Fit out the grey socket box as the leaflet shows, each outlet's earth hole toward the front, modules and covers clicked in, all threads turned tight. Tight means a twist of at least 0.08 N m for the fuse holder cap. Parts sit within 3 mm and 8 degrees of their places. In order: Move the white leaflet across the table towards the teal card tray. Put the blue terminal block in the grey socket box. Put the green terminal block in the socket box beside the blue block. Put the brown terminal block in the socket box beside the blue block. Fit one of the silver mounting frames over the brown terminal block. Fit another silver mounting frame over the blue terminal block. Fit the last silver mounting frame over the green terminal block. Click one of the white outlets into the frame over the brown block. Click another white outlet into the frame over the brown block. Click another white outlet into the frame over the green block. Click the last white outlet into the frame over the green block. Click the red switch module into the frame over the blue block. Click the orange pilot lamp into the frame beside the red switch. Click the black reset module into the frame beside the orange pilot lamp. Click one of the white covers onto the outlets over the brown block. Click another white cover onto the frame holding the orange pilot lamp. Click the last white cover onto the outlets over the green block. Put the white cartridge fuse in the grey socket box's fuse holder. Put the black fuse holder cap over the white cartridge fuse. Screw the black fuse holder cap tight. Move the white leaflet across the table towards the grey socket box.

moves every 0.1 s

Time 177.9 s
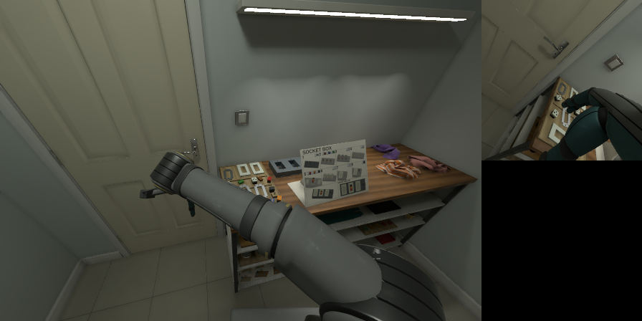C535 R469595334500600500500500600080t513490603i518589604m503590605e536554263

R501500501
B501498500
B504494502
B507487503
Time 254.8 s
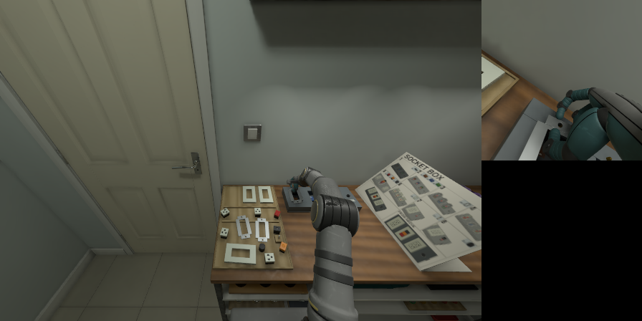C535 R574659409489599500518502598007t518525591i523551592m505538553e558584312

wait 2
R500500500
R500496500
R500492500
R500489500
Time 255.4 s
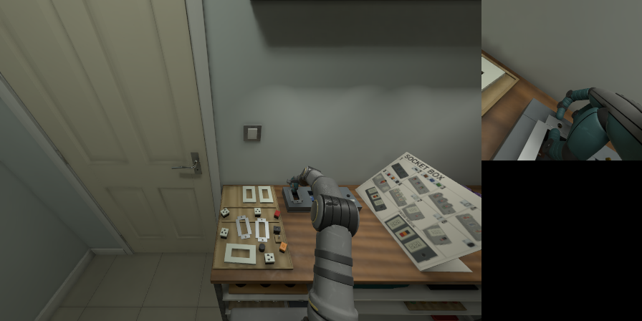C535 R574658409489599500518502598007t518525591i522551592m505538553e558584311

R501491500
hold
hold
hold
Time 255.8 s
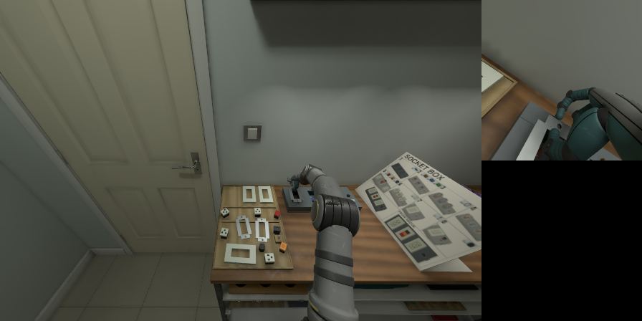C535 R574656409489599500518502598007t518524591i522551592m505538553e558583311

hold
R500500500500499502500
R501500500501498504500
R502501500501497507500
R503501501501496509500
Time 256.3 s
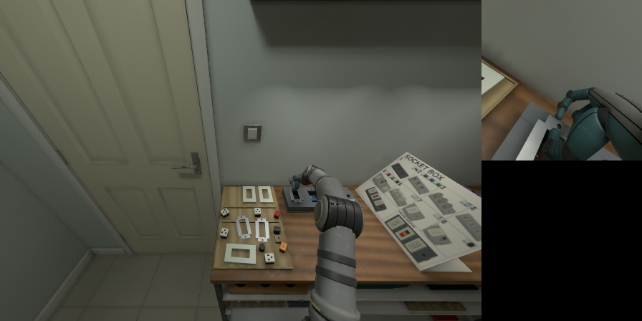C535 R574656409486599500516502599007t518524591i522551592m505538553e560584311

R502503501501497508500
R502504501
R501506500500499502500
R500506500499499501500
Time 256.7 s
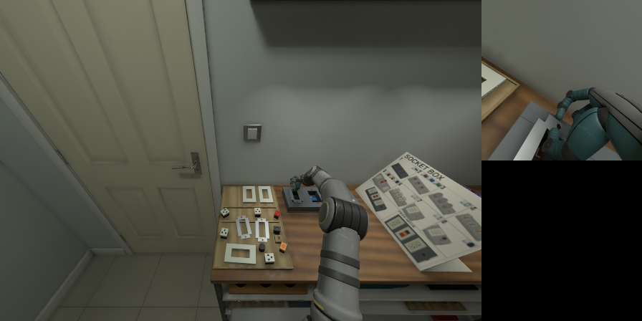C535 R574658409479598500513503599007t519524591i522551592m505538553e564586311

R500507501497498501500
R500507501496497500500
R500506500496499500500
R500503500498502500500
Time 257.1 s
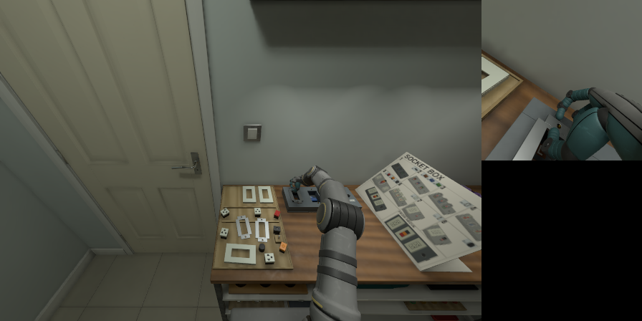C535 R574660409478598495511507599007t519524590i522551592m505538553e564589313

R500501500499504500500
R500501500500505500500
R500501500500502500500
R500501500500499500500
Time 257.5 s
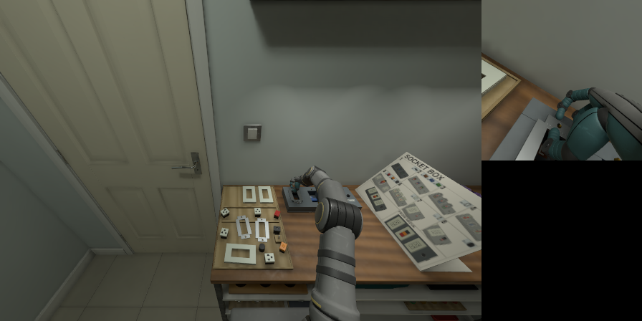C535 R574660409478597496515508599007t519525590i522551592m505538553e563589313

R500501500500497500500
hold
hold
hold
R500497500
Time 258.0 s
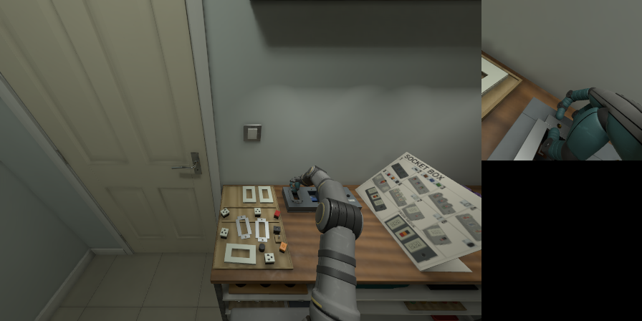C535 R574660409478597495513508599007t519525590i522551592m505538553e563590313

R500493500
R500488500
R500487500
R500490500
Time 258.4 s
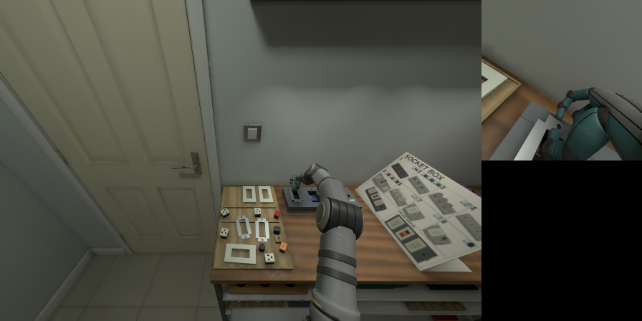C535 R574657409478597495513508599007t518524591i522551591m505538553e563588313

hold
hold
hold
R501500499501499498500
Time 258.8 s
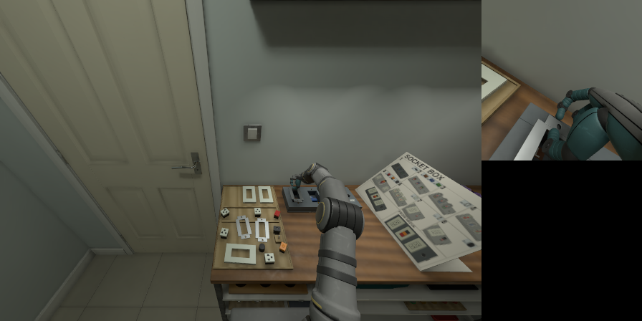C535 R574656409478597495513508599007t518524591i522551591m505538553e563588312

R501501498502497496500
R500503498502497496500
R500504499
R500506500500499499500
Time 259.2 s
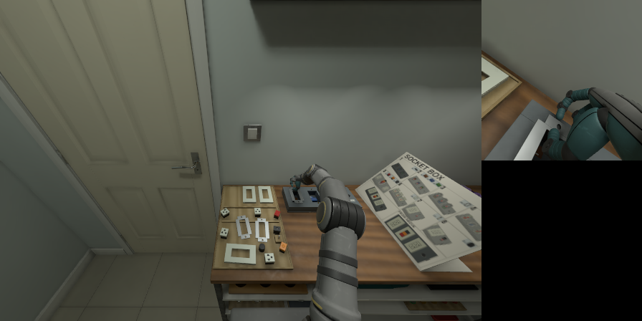C535 R574657409482598497510505599007t518524591i522551591m505538553e563587312

R500507500498499500500
R500507500497498500500
R500506500496497500500
R500505500496499500500
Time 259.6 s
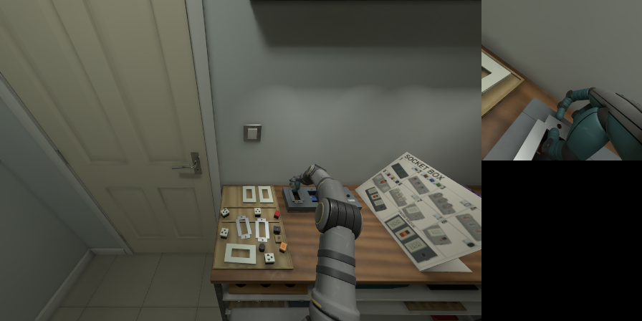C535 R574659409482598493508508599007t519524591i522551592m505538553e563589313

R501505499497502500500
R501503499499504500500
R501501499500505500500
R500500499500502500500
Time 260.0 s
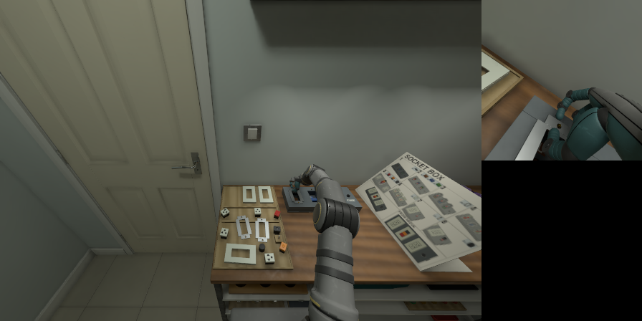C535 R574660409482598492512510599007t518524591i522551592m505538553e562590314

R500501499500499500500
hold
R500500499500498500500
hold
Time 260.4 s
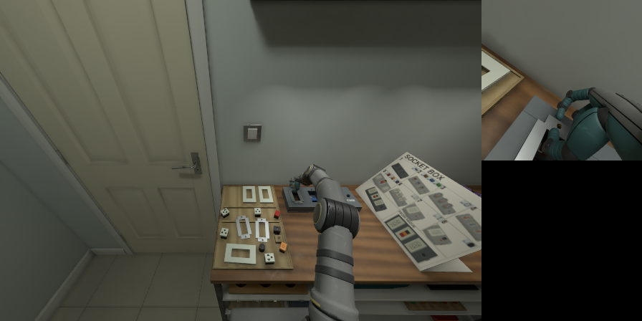C535 R574660409482598492511510599007t519524591i522551592m505538553e562590314

hold
hold
Rt501507497i495490494
Rt499500500i500499500
R500499499t500499500i501501500
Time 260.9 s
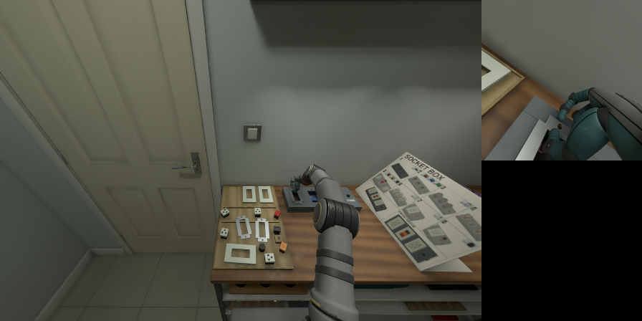C535 R574660409482598492510510599007t518524591i519551591m505538553e562590314

R501497499t501498500i504502500
R500489499t501497500i502503500
R500480500t500496500i501504500
R500473500t498497500i497505501m500499504
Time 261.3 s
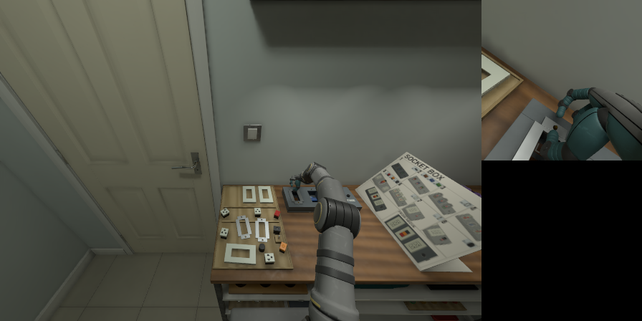C535 R574656409482598492510510599013t518521591i523555592m505538553e562589313

R500473500t497498500i495504500m500500505
R500480500t497500500i494503500m500500506
Ri495501500m500500505
Rt498500500i497501500m500499504
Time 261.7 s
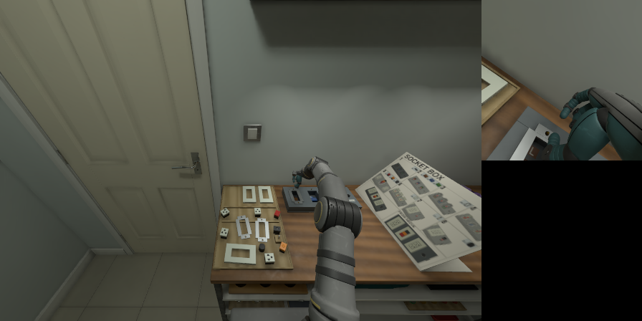C535 R574650409482598492510510599015t515520591i516558592m505537560e561587312

Ri498500500
Ri498500500m500500502
hold
Rt500498503i499503504m500500504
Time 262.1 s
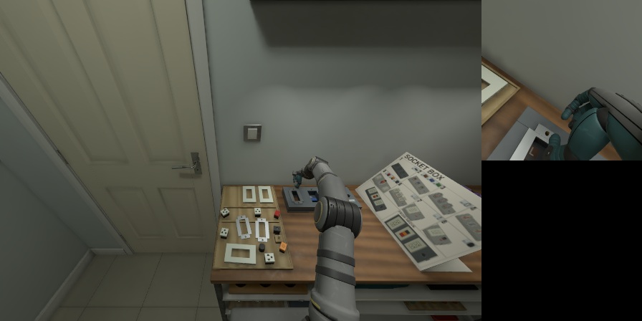C535 R574650409482598492510510599015t514520591i514559592m505537562e561587312

Rt500491510i501513511m499504519
Rt500479513i502523513m499524537
Rt501475509i504525507m500544537
Rt499479503i504514502m501547523
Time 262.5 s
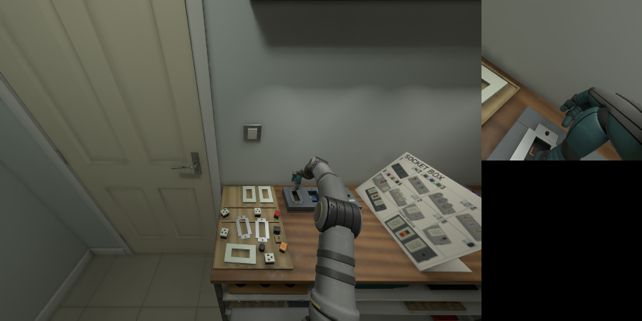C535 R574650409482598492510510599065t514497604i517585605m504566603e561587312

Ri504507499m501530506
Rm501516500
hold
hold
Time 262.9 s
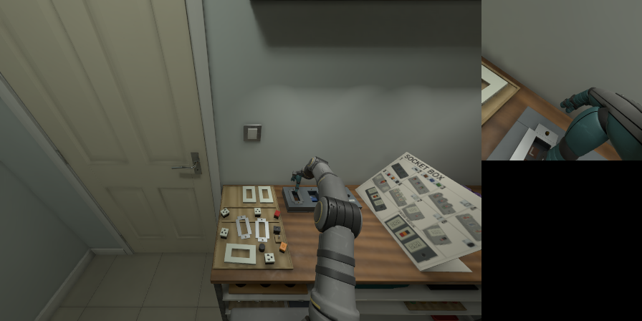C535 R574650409482598492510510599080t513490603i520587605m505590605e561587312

Rm500501500
R500497499t500502500i500498500m500497500
R494487495500503499500t500507501i500495500m500491500
R485477489501508499500t499508501i501496500m500495500
R468476477501517498500t499507501i501500499m500495500
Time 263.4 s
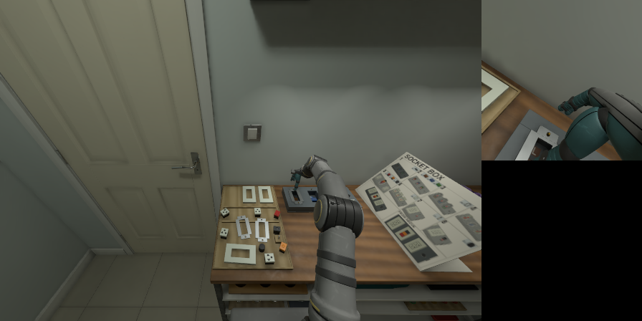C535 R571646407482598493515509598072t513497604i520579607m505583605e559583310

R453483465502525498500i501503498m500496500
R440491455501531497500t500502500i500503498
R435496450502534497500t500502500i500506498m500499500
R432498449501536497500t501500500i500507498m500499500
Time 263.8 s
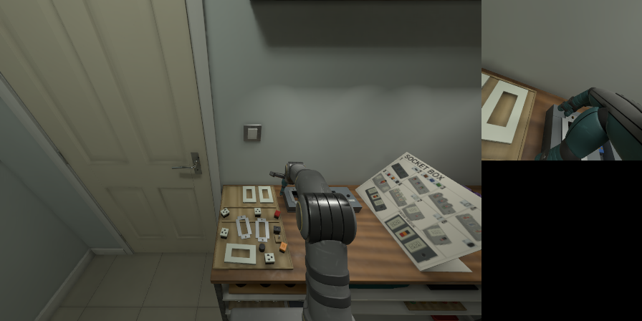C535 R552643392485599501549507587067t513500605i520580607m505580605e541567298

R432499449501536497500i500503498
R431501449501537497500t500499500i500502499e449492463
R430504449501538496500i500501499e456498469
R430514449500539495500
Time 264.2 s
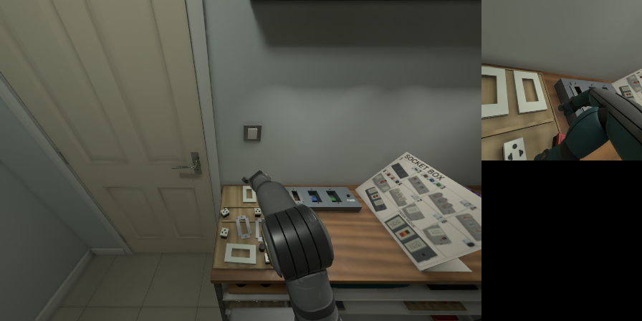C535 R529643375489599508581504559068t513499605i519579607m505579605e523562285

R430525449499538495500i501503498
R438537454499534495500t500502500i501506498m500499500
R448543462499528496500t500511501i500502500m500494500
R465539475499519497500t500500499i500507498m499500500
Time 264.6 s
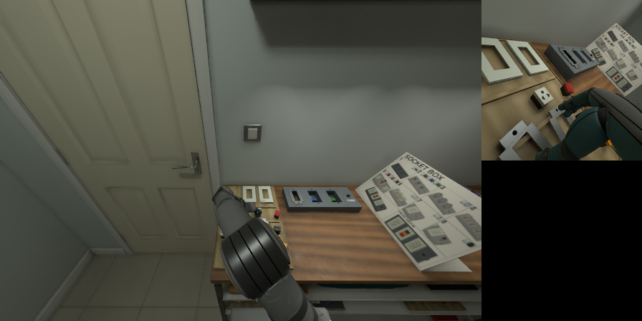C535 R511653362497599510596500527065t513502605i520581607m505578605e508568282

R480529486499510499500t500498500i500502499m500501500
R493516494499504500500i500500499m500503500
Ri500497500
R500502500t500499500i500497500
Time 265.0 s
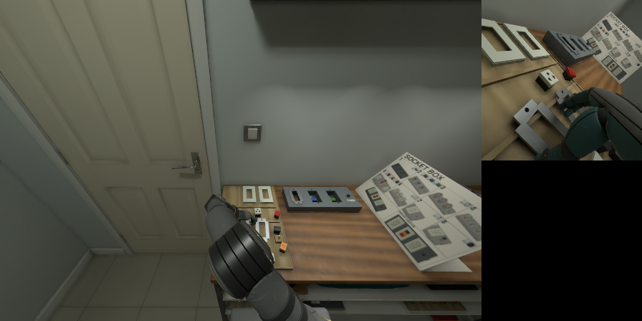C535 R505661358499600510598499518067t513500605i520581606m505579605e503573283

R501500501500500500500t500504500i500499500m500498500
R501500501t500514501i500496501m500493500
Rt500499500i500499500m500501500
R501503501
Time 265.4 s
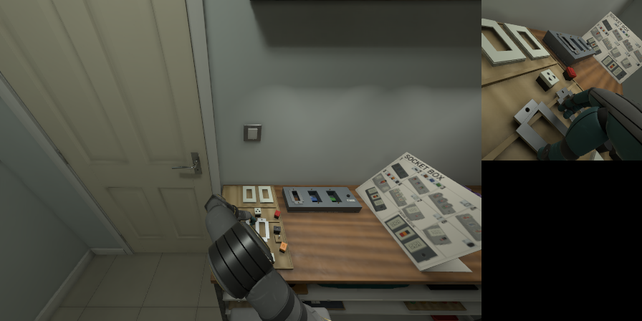C535 R505661358499600510598499518059t513505606i520578606m505576605e503573283

R501507501499501500500m500504500
R502511501
R502512501
R501509501
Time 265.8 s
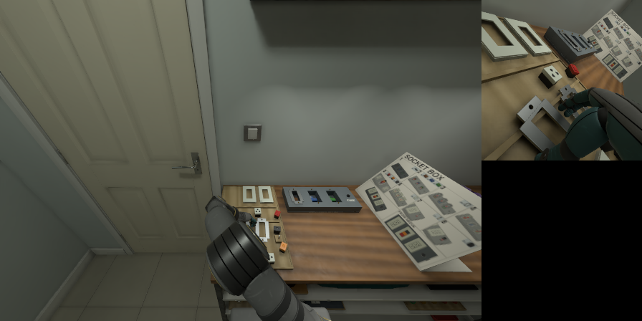C535 R506665358499600509598499517066t513500605i520579606m505579605e501575285

hold
R501501500500500500500
R501500500
hold
Ri500501500m500498500
Rt500503500i500498500m500495500
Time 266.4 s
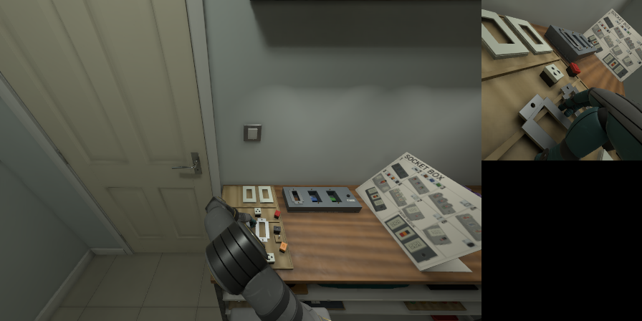C535 R505666358499600509599499517066t513500605i520580606m505578605e501576285

hold
Rm500495500
Rt500502500i500498500m500495500
Rt500502500i500498500m500495500
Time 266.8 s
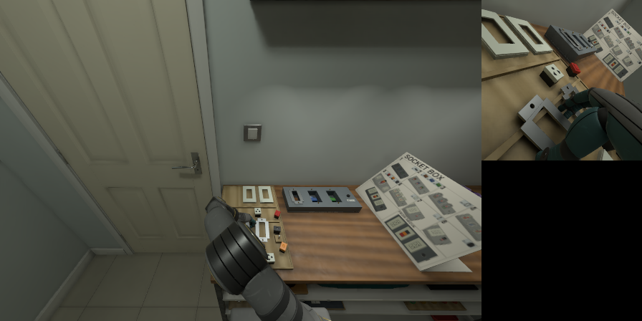C535 R505666358499600509599499517060t513502605i520577606m505573605e501576285

Rt500498500m500501500
Ri500498500m500501500
Ri500498500
Rt500498500i500498500
Ri500497500
hold
Rt500498500
